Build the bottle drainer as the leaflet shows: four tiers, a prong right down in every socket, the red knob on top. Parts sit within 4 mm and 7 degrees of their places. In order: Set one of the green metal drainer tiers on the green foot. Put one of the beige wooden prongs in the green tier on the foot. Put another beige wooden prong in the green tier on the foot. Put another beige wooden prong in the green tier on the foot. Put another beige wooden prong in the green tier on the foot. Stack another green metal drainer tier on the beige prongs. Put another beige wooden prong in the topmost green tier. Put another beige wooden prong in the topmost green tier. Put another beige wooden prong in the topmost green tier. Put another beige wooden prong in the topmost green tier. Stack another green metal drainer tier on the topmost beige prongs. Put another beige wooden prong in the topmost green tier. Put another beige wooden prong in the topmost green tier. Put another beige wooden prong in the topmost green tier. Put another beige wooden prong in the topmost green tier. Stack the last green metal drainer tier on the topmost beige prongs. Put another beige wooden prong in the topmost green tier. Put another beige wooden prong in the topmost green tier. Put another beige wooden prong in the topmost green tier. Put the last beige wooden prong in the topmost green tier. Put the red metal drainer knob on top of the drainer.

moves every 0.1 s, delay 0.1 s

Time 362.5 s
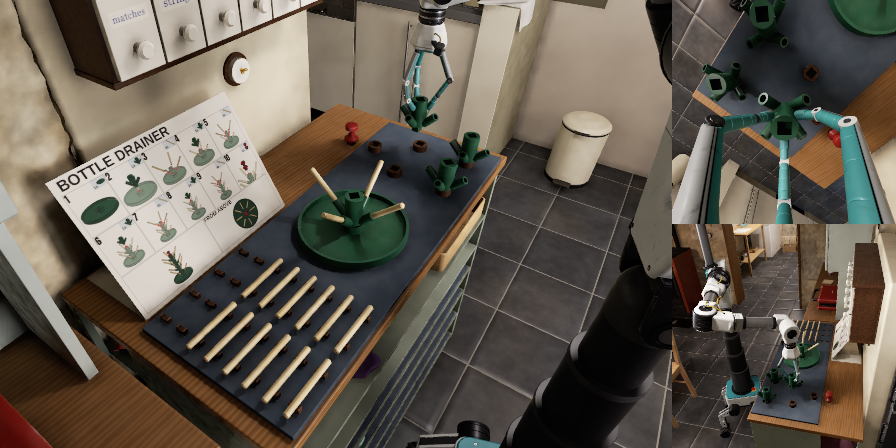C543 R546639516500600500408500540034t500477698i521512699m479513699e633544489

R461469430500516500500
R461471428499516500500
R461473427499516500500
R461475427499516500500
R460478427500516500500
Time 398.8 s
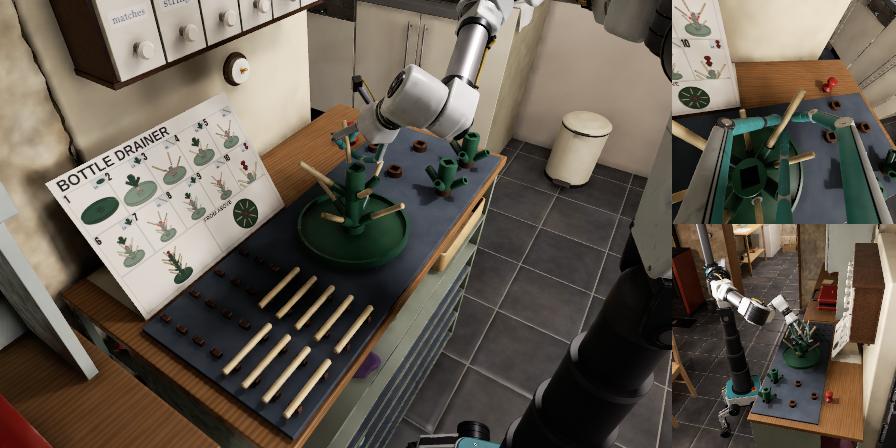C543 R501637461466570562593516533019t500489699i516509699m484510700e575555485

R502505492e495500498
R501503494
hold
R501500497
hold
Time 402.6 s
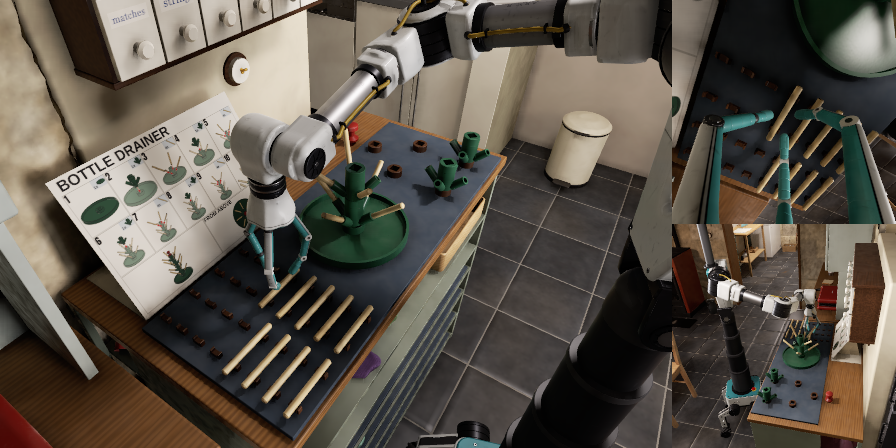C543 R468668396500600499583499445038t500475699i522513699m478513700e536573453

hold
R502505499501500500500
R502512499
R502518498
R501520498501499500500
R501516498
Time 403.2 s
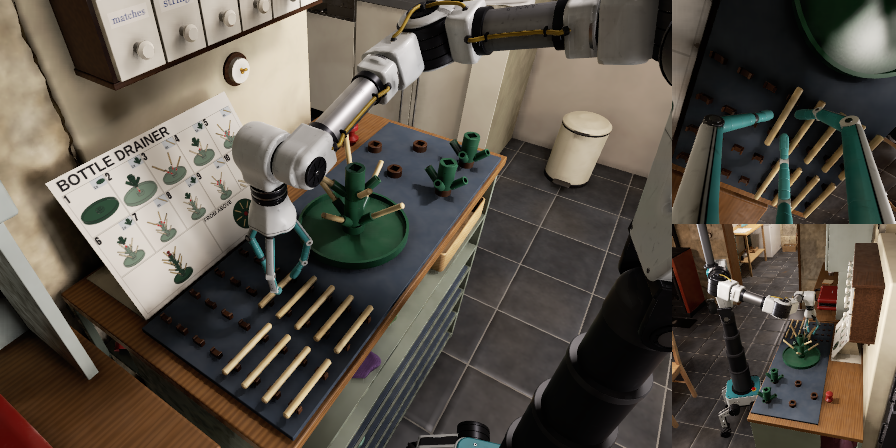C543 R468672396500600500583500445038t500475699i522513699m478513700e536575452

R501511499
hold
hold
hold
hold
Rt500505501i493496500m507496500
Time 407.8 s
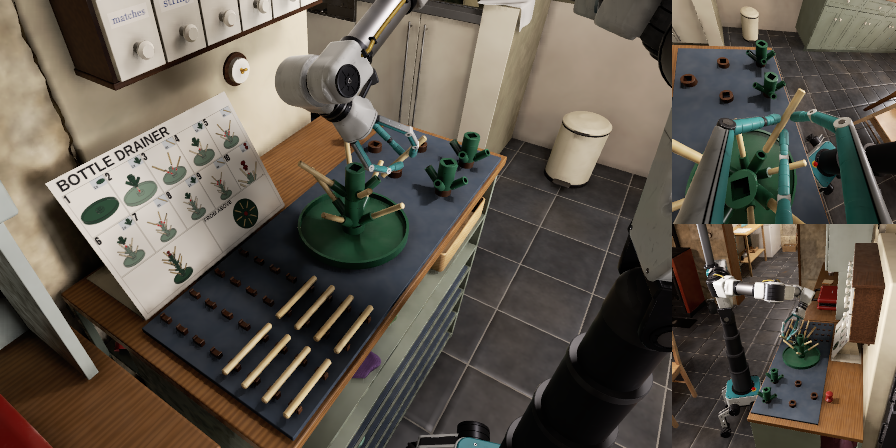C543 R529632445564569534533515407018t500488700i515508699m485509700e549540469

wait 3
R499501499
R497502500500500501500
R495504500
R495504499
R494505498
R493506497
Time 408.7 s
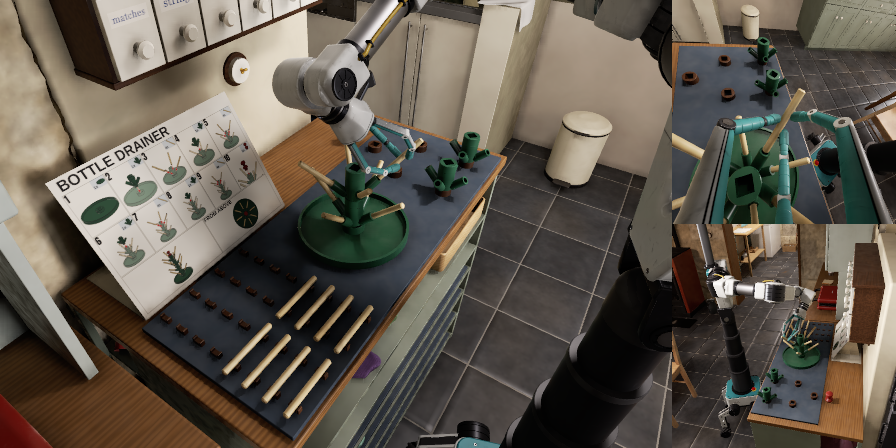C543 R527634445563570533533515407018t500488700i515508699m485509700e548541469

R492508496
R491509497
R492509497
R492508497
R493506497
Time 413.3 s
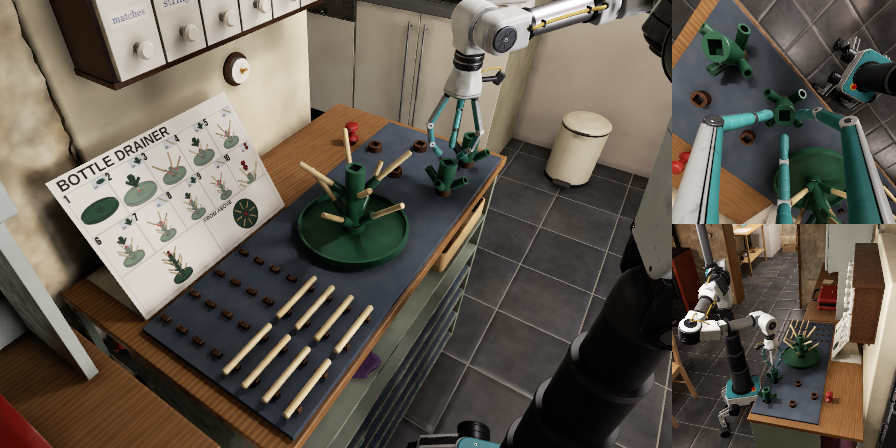C543 R561650479500600500471500404039t500474699i522513700m477513699e652560482

R500499498
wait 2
R501504498t500494500i505503500m495503500
R501509498501500499500i506504500
R501518499t500495500i505503500e492490505
R500523499e489486507
R501524499e490486506
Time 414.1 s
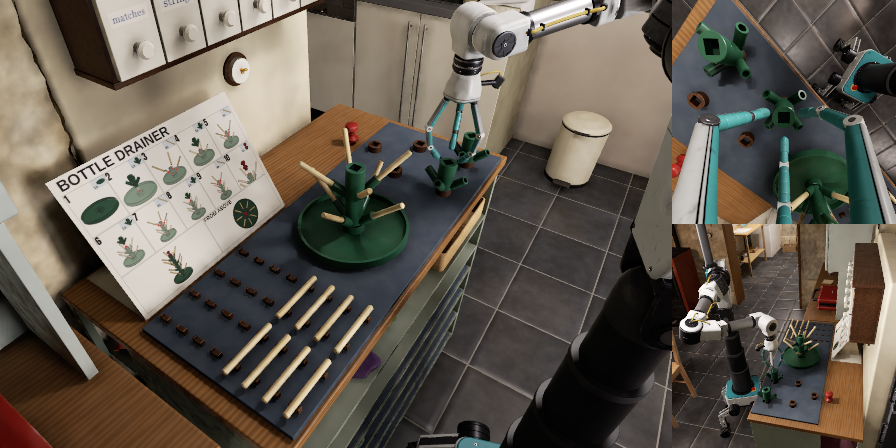C543 R562653478500600500471500404051t500468699i527516700m473516699e651559483

R501520499e493492504
R501513498e496496502
R501507498e499497501
R500503499
R500500499
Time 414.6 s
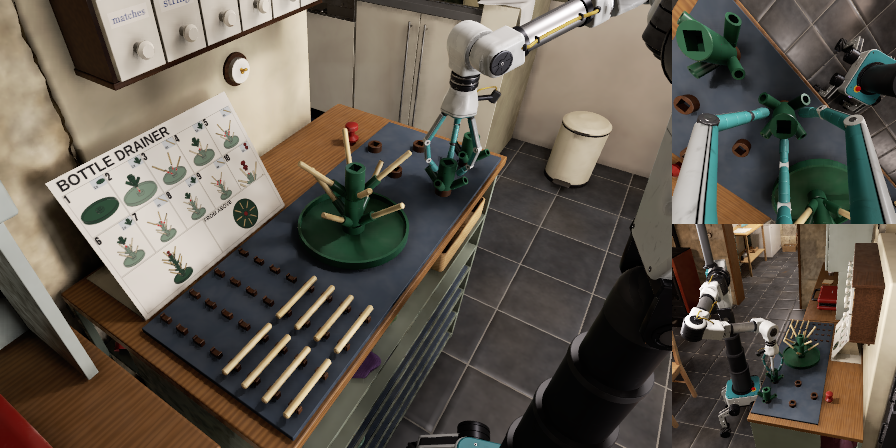C543 R562661478501600500471501404051t500468699i528516700m472516699e647555485

hold
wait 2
Rt500505500i495497500m504498500
hold
Rt500505500i495497500m504498500
Rt500505500i495497500m504497500
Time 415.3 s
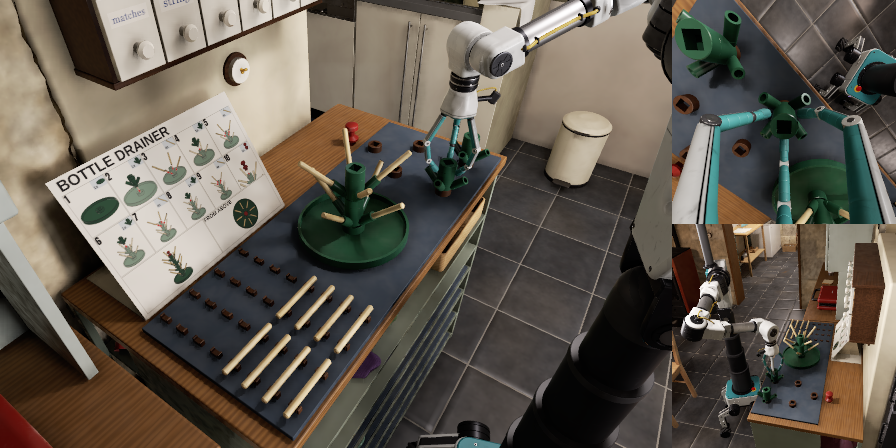C543 R562661478500600501471501404044t500472699i524514700m475515699e647555485

Rt500505500i495497500m504497500
Rt500501500i499499500m504497500
Rt500505498i493496497m506497498
Rt500513496i483490494m516491495
Rt500515495i480488492m518490493
Rt500514496i481488493
Rm518490494
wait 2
R500493499
R500487499
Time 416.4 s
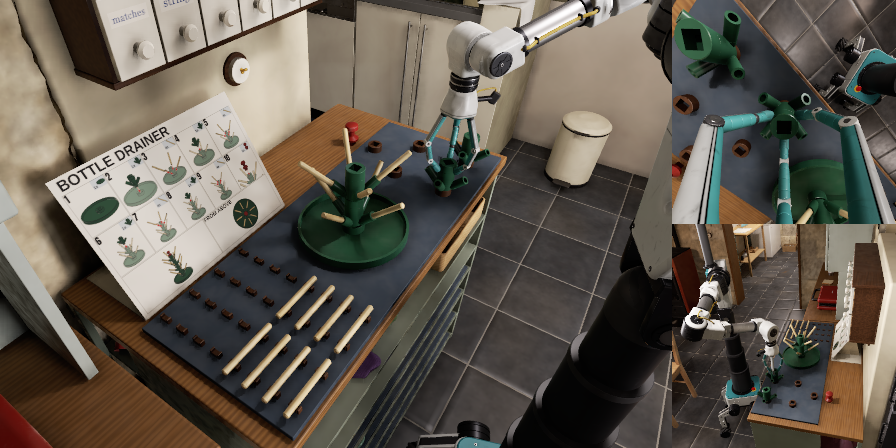C543 R562661478500600501471501404035t500476699i521512699m479512699e647555485

R500476498
R500466498
R494454494t500516496i478488493m520488493
R487446490t500518495i476486491m523486492e501502500
R476438484t500520494i473485489m525485490e487501506
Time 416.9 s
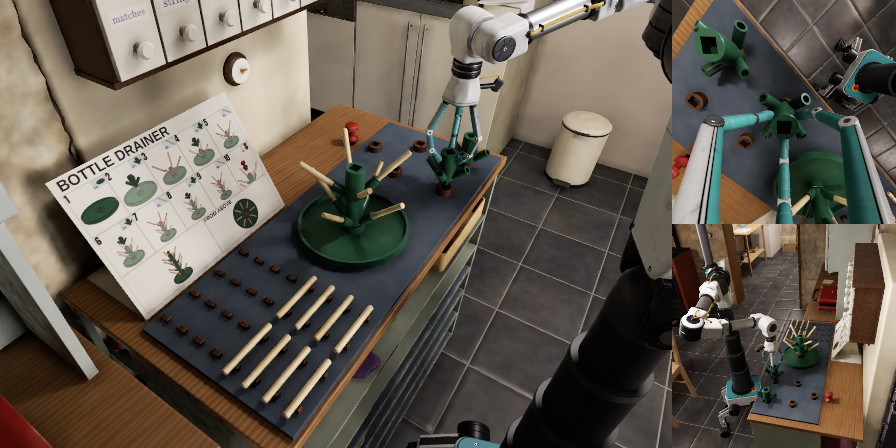C543 R561652478500600501471501404035t500476699i521512699m479512699e650555484

R467434478e474500511
R457434472
R449438466i474484490m526485490
R442448461499500500500
R436457457
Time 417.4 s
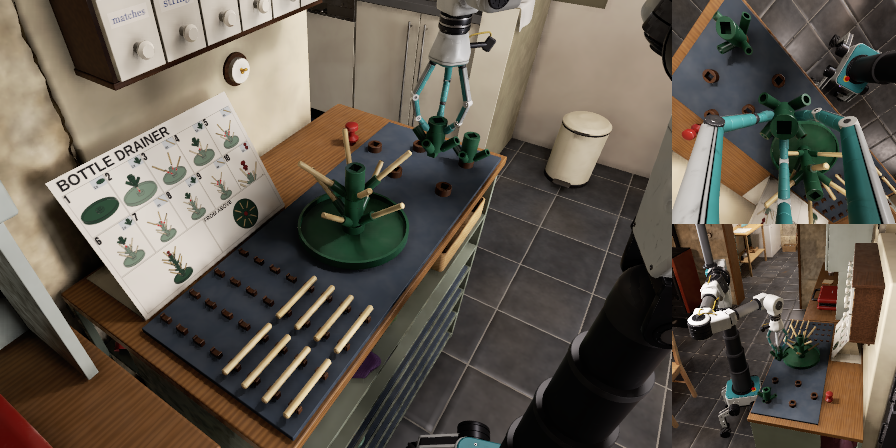C543 R548626470500600501471501404034t500477699i520512699m479512699e637553488

R431468454
R429475453
R431481454
R437484457
R450491464
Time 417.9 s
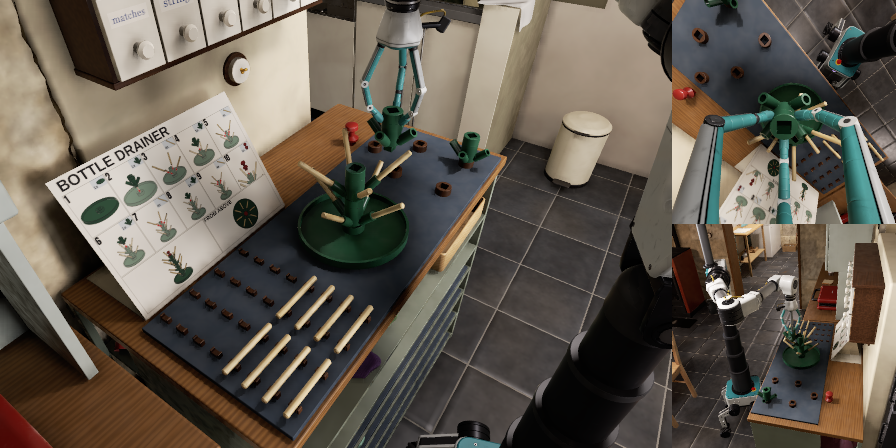C543 R520613452501600500471500404034t500477699i520512699m479512699e602541492

R464498473
R479505484
R490507492
hold
hold
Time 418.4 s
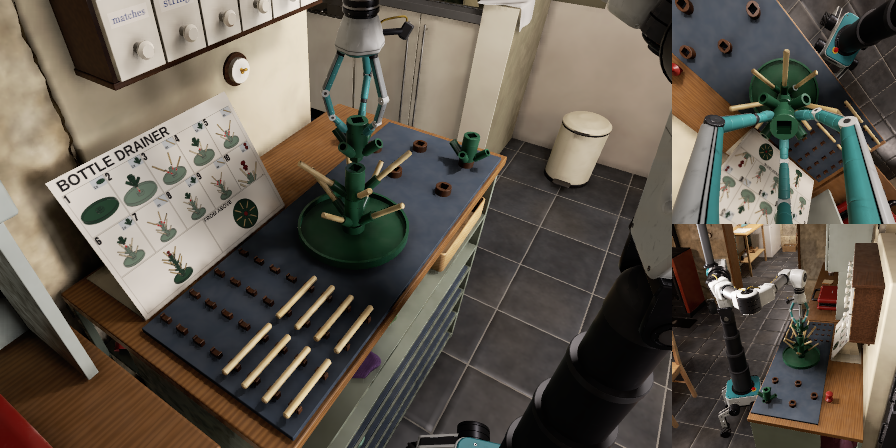C543 R504613441500600500471500404034t500477699i520512699m479512699e583537488

R502499499
hold
hold
hold
R501498498500499500500
hold
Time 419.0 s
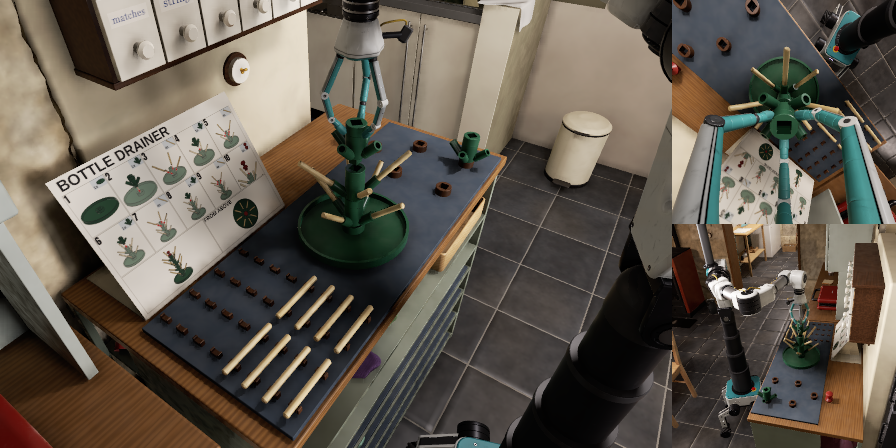C543 R504614442500600500471500404034t500477699i520512699m479512699e583537488

hold
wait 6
R502499498
R502501498500501500500
R502503498
R502505498
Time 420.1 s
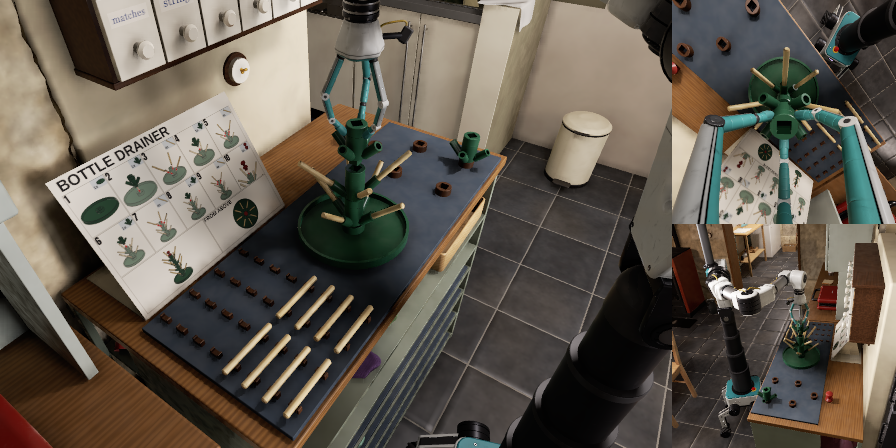C543 R505615441500600500472500404034t500477699i520512699m479512699e583538488

R501506498500501501500
R501506498
R501505499
R501505499
R501505499m527486490
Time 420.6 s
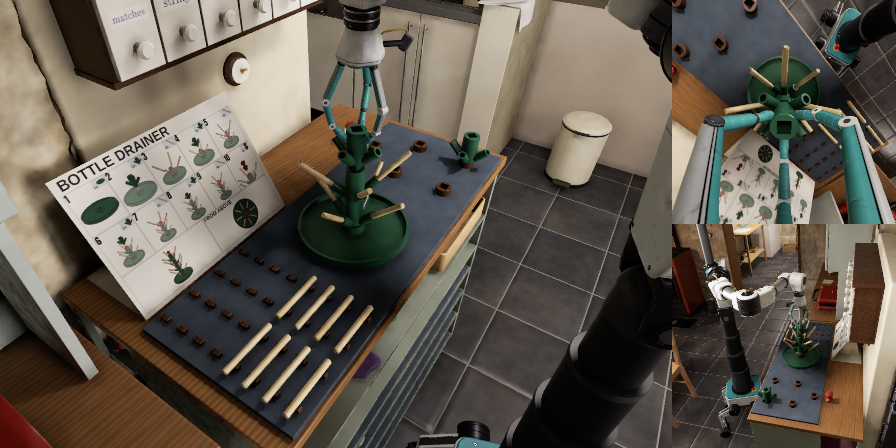C543 R505618441499600499470499404034t500477699i520512699m479512699e584539488

R501506498
R501505498
R501505498
R501504498
R501503498
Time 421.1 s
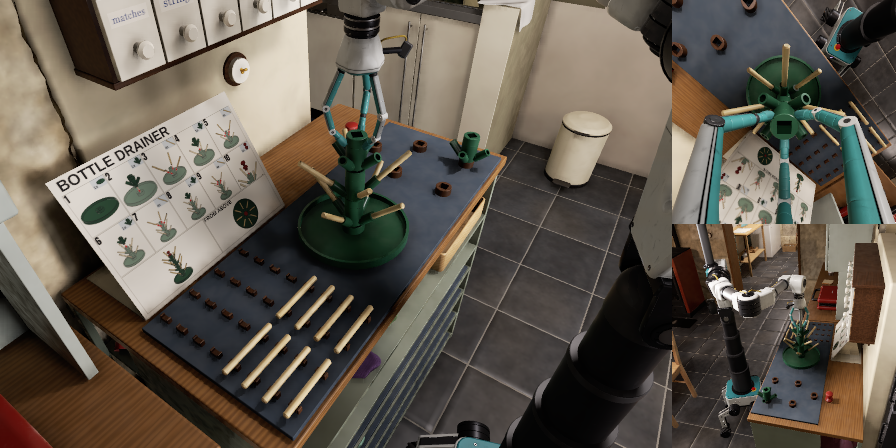C543 R505621441499600500470499404034t500477699i521512699m479513699e584540488

R501501498
R501500498
hold
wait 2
R501499499t500511497i484491495m516491495
Rt500502499i497498499m503498499
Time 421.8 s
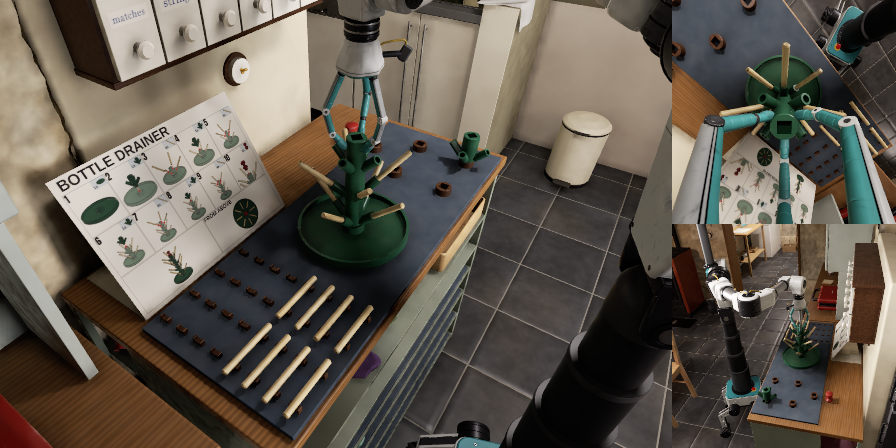C543 R505622441499600500470499404034t500477699i521512699m479513699e584541488

Rt500499500i501500500m499500500
Rt500499500i501501500m499501500
Rt500498500i501501500m499501500
Rt500498500i502501500m498501500
Rt500494500i505503500m495503500
Rm496502500
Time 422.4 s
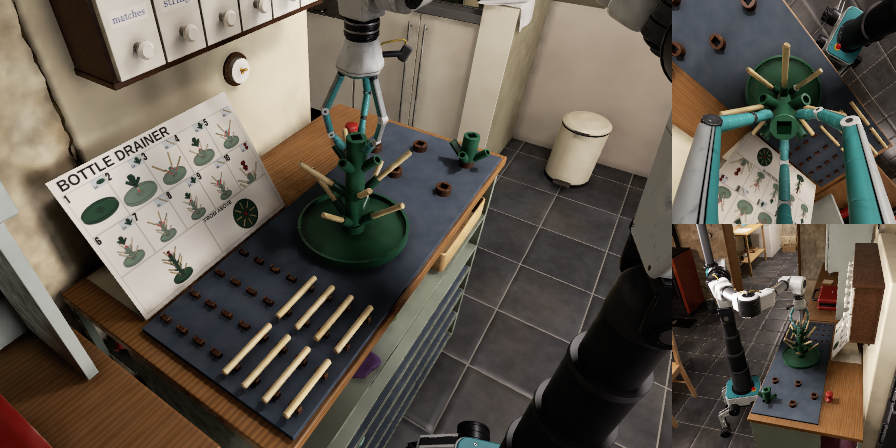C543 R505622441499600499471499404042t500473699i524514700m476515699e584541488

Rt500496501m497501500
hold
R501496498i501500500
R500488497500499500500
R498478494500497500500e498490498
R493466486500493500500
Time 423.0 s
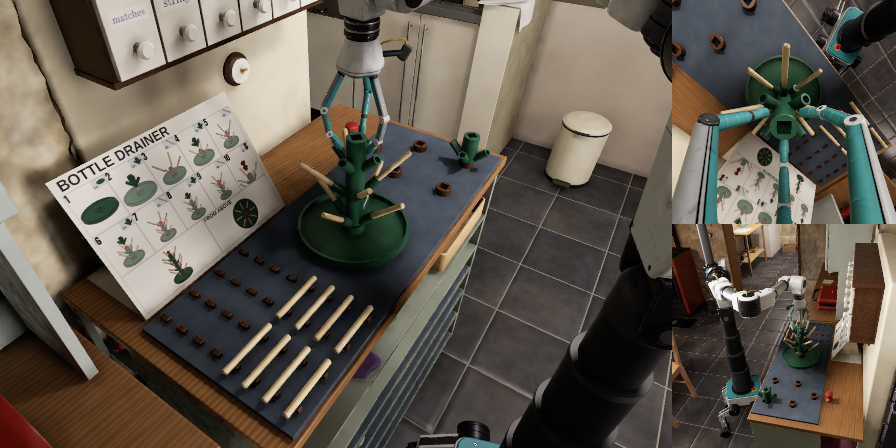C543 R505621441499600499471499404051t500468700i528516700m472516699e584540488

R487458475501488500500
R479455461501481500500
R471460449501476499500
R466474439500473499500e445481472
R463493434500472499500e442488468
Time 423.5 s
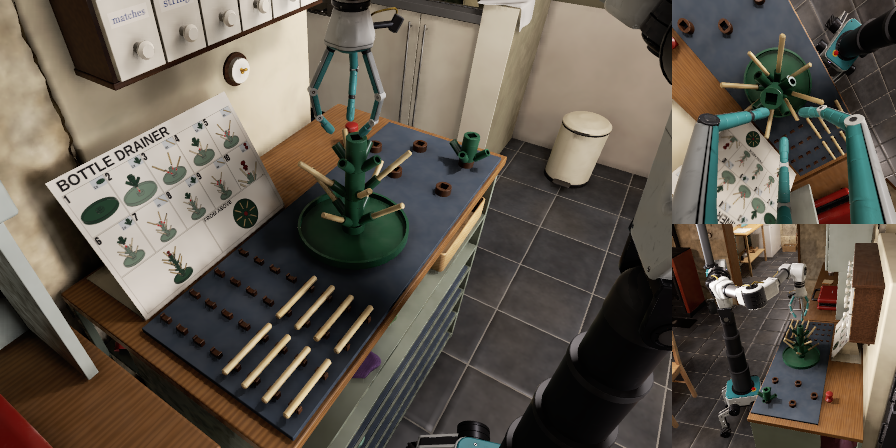C543 R499606431499600500489500401052t500468700i528516700m472516699e573533484

R463515433500472500500e442498465
R464534435500474500500e444509464
R466547439500476500500
R468556442499478501500
R470561445499480501500
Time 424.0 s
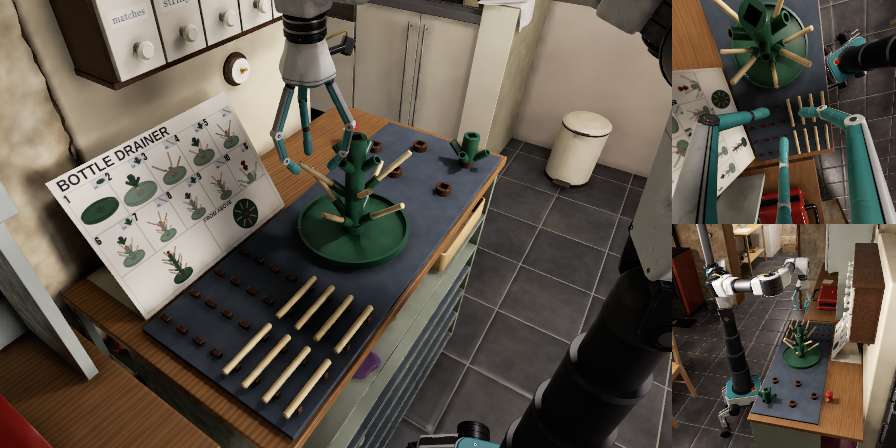C543 R483612405501600501527500404052t500468700i528516700m472516699e548531468

R472564447500480501500e459536461
R472565448500480501500e462535458
R472564448500479501500
R471564448500477501500
R471561448500475501500
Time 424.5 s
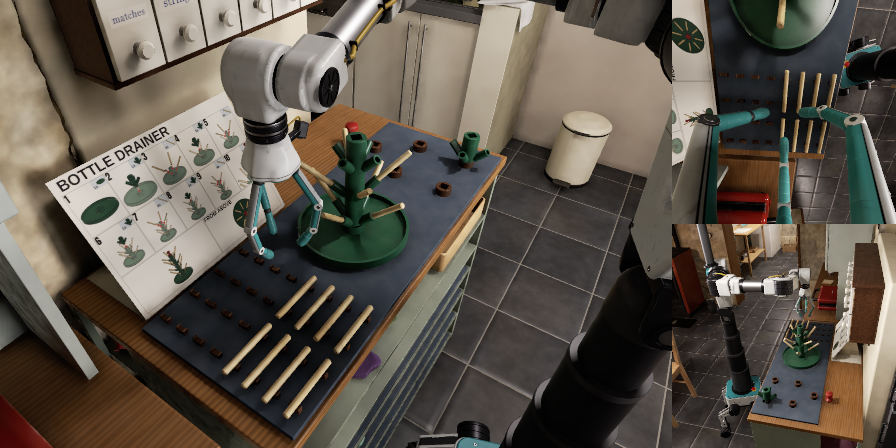C543 R471638383502600501554500416052t500468700i528516700m472516699e530545449

R472557450500474502500
R475551455499476502500e480533449
R481542465499480502500
R487533476500486501500
R494524487500492501500
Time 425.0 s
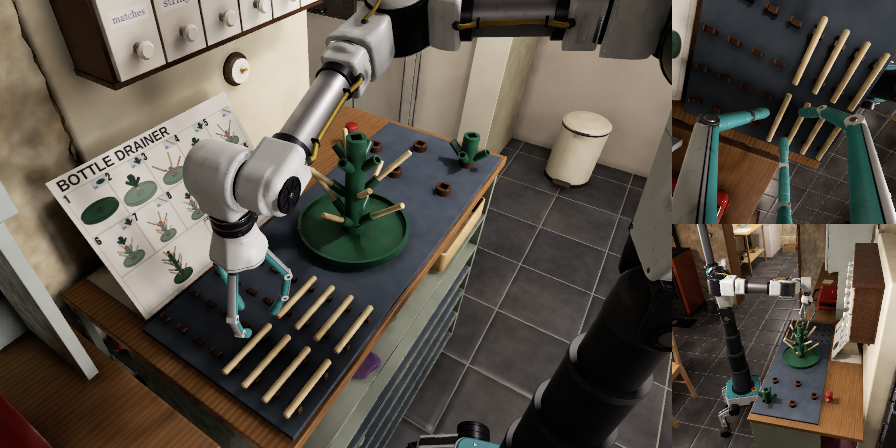C543 R460661363501600500579499439052t500468700i528516700m472516699e520560427

R497515494
hold
hold
hold
hold
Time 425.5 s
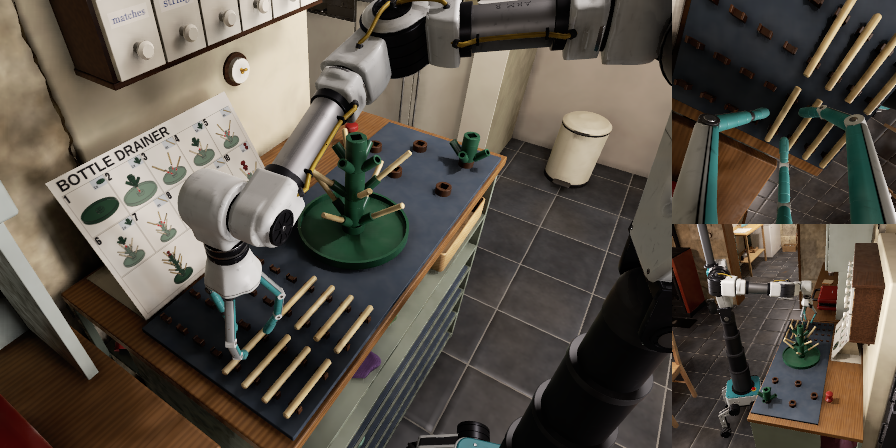C543 R458668360501600500583500445052t500468700i528516700m472516699e519564422

hold
hold
R501499499
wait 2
R501505499t500505500i496498500m504498500
R500511498500499501500
R500518498t500505500i495497500m504498500
R500519499t500503499i497498499m503498499
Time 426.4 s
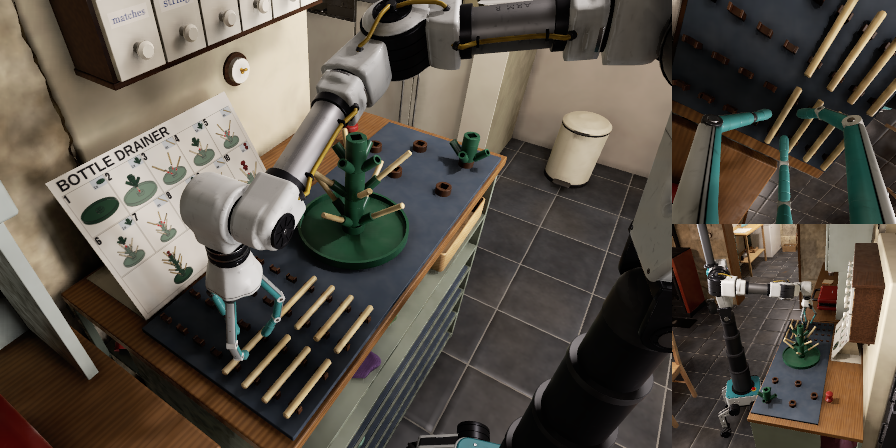C543 R458670360500600500584500445043t500472700i525514700m476514699e519565422

R501516499t500509498i489494497m511493497
R501510499t500502500i497499500m502499500
Rt500507498i491495498m508495498
Rt500496501i505503502m495503502
hold
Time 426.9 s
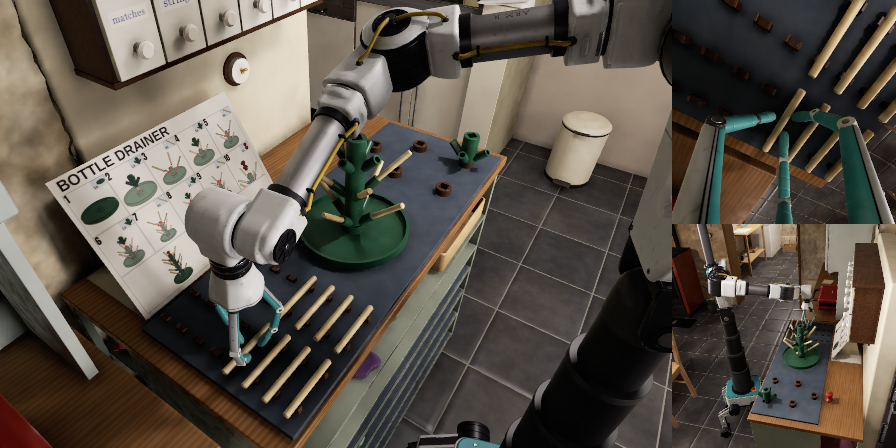C543 R458676360500600500584500445024t500480698i515509698m484509697e519569420

hold
Ri502501500
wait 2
Rt500506501i494496500m507496500
hold
Rt500506501m505497500
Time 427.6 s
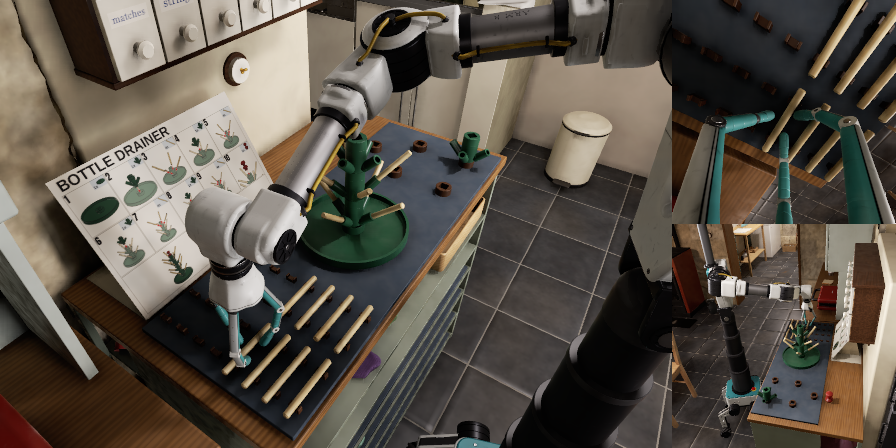C543 R458676360500600500584500445030t500479700i519511699m482511700e519569420

Rt500508499i498499500
Rt500508499
hold
Rt500504500
Rt500505500i499498500m501498500
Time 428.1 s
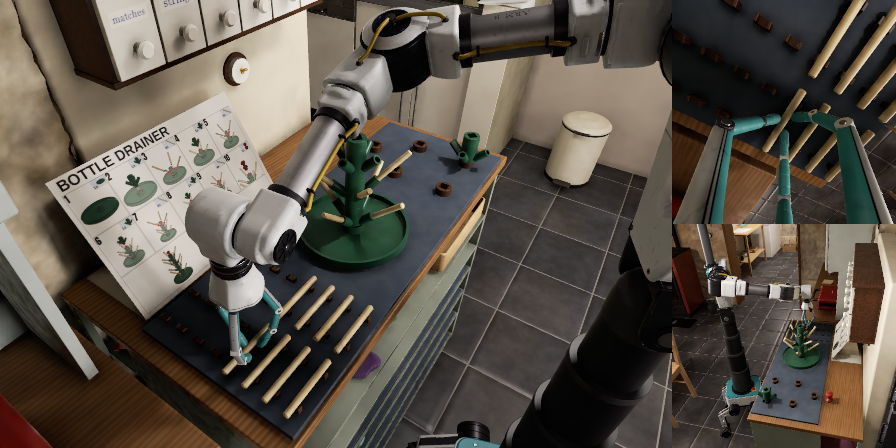C543 R458676360500600500584500445020t500487700i516510700m484510700e519569420

Rt500507499i499497500
Rt500508498i499496500m502497499
Rt500507497i498495499m502496498
Rt500505497i498493498m502494498
hold
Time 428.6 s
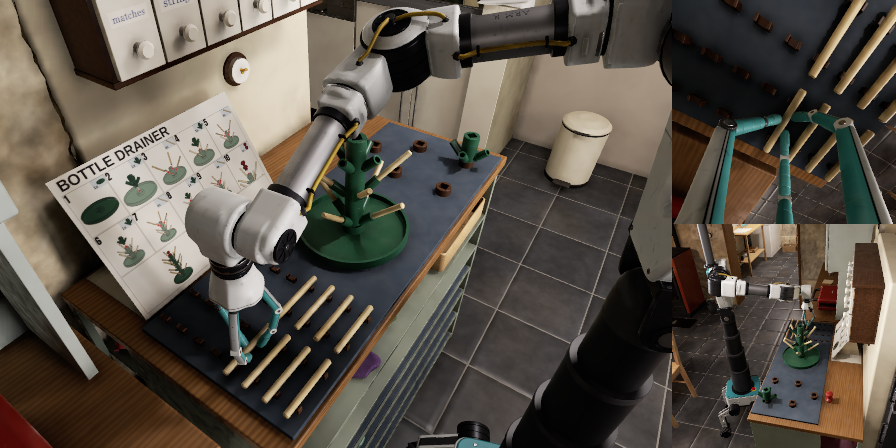C543 R458676360500600500584500445019t500489700i516510700m485510699e519569420

hold
R501492499
R502484500500501500500
R507473505502505499500e498482508
R514466511505511498500
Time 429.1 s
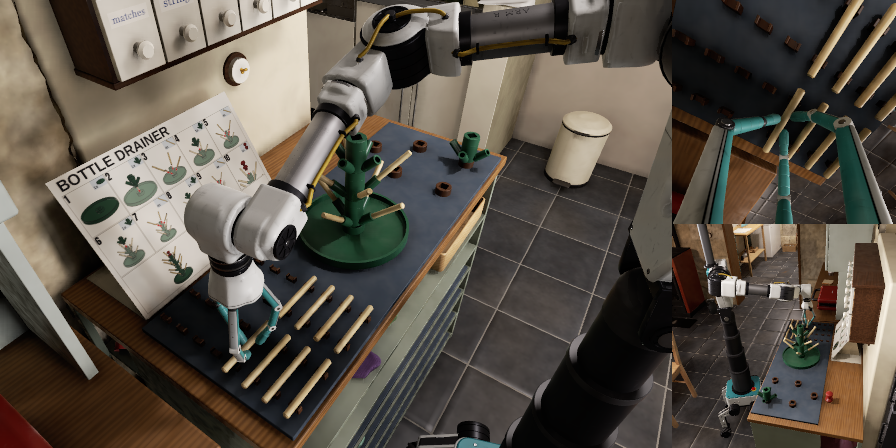C543 R458673360500600500583501445019t500488700i515508699m485509699e519568421

R523460520509518496500
R531457527511523494500
R538455534512527492500
R542455538513529490500e506468522
R545456542512530488500e508469524
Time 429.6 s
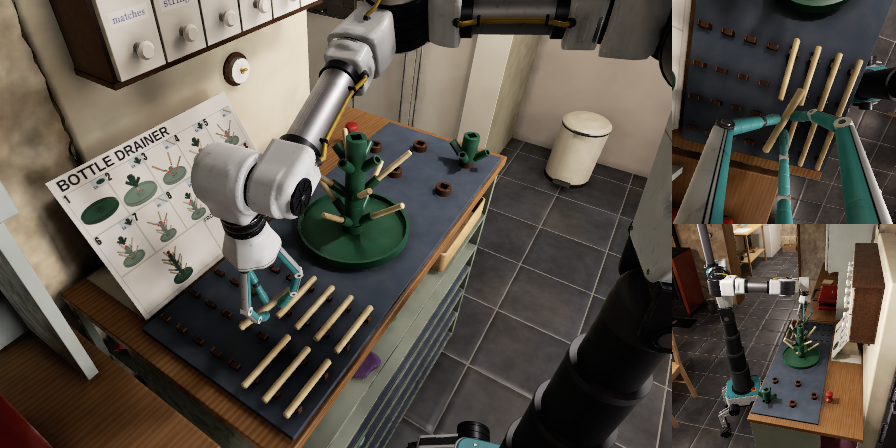C543 R469657371507599512565504424019t500488700i515508699m485509699e520557428

R546456544512529487500
R547456546510529487500
R548456547509528487500
R549456548508527486500e525477540
R549457548506527485500e527476539
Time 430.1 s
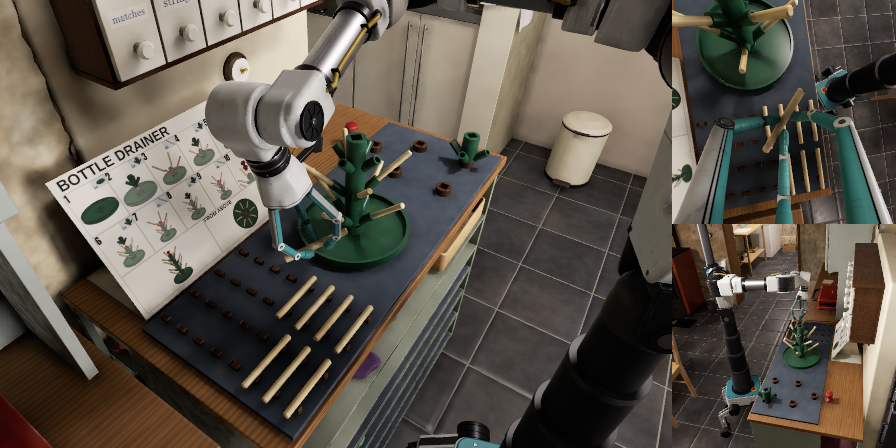C543 R489639391529594518530509405019t500488700i515508699m485509699e525545442

R548457549505527484500
R548458549504528484500
R548459549503529483500
R547461549501530482500
R543466546499530482500e542494539
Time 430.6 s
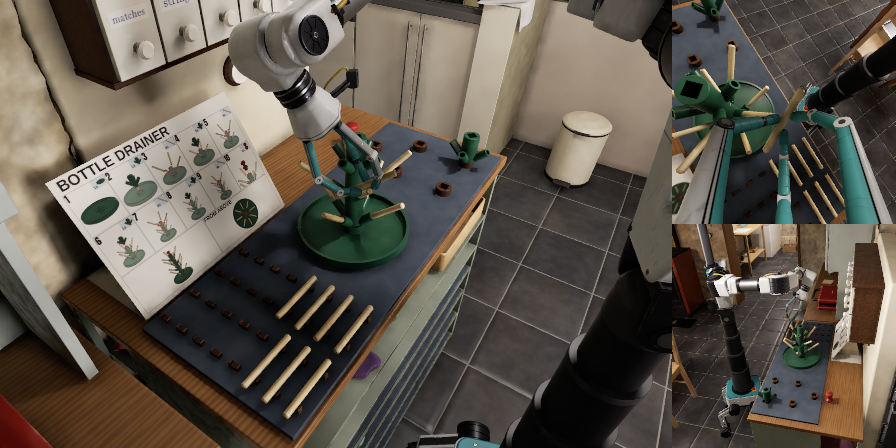C543 R510622411553584507494512401019t500488700i515508699m485509699e539536459

R538473543498529482500e542496535
R529483536497525485500
R521492528497520488500
R512501518498513492500
R505505510
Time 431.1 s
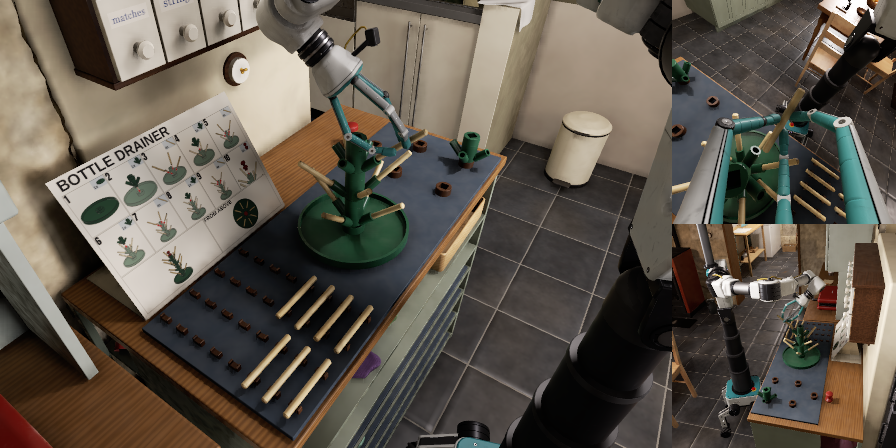C543 R524613426568571482461514409019t500488700i515508699m485509699e554535473

R501505503
hold
hold
hold
hold
hold
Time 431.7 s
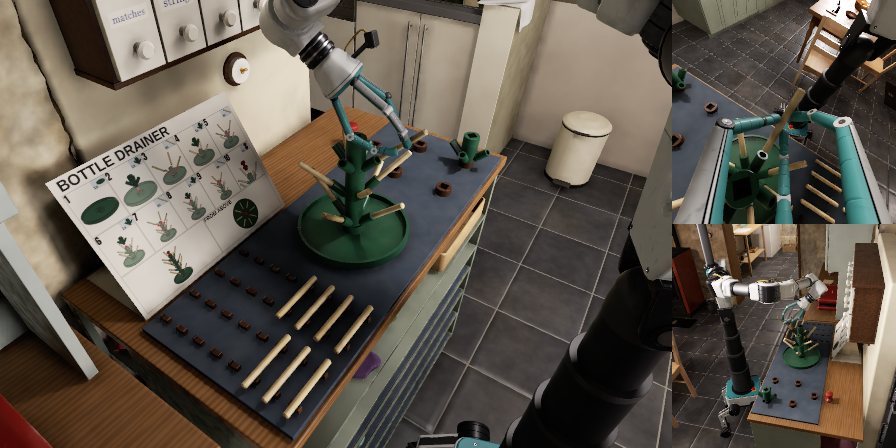C543 R524614428569569479459515410019t500488700i515508699m485509699e556537475

hold
R500500499500501498500
R498502500500501497500
R497504501
R496505501
R496506502
R495506503500501500500
